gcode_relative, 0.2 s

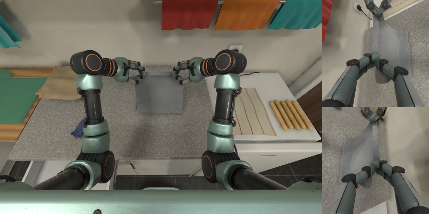R 584 -67 397, 50 58 -65, 79 1 61, 0, tips 0 -7 145, 12 -1 145, -12 8 146. L 583 81 398, 50 -57 -64, -79 0 -62, 0, tips 0 5 145, 12 2 144, -12 -8 147. Base. Head 0 56. Camera 125 0 829, 56 0 -83, 0 -100 0

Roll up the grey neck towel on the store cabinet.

T1 G91 G1 X-6.8 Y0.7 Z9.0 A0.4 B0.0 C0.3 S0.0
T2 G91 G1 X-6.8 Y0.2 Z8.8 A-0.2 B0.0 C0.0 S0.0
